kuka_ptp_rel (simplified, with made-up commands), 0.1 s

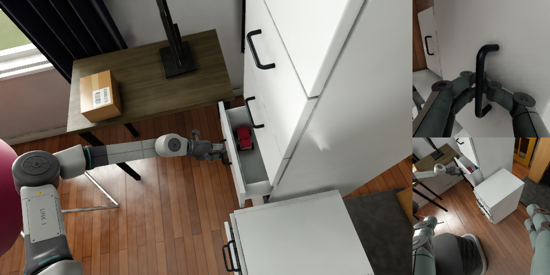R joints 107 37 -28 125 112 -92 122, 472 -41 621, 13 73 -67, 92 -35 -20, 126, tips 0 -75 146, 12 74 147, -12 74 147. L joints 109 123 -122 96 -35 14 -68, 446 738 138, 74 13 -66, 65 12 75, 0, tips 0 3 142, 12 -1 144, -12 0 144. Torso joints 85. Camera 487 357 1039, -11 44 -89, 99 1 -12

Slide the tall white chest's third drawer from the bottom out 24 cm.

L: PTP_REL {A1 0.31, A2 3.26, A3 -0.31, A4 1.54, A5 -0.45, A6 1.03, A7 -1.53}
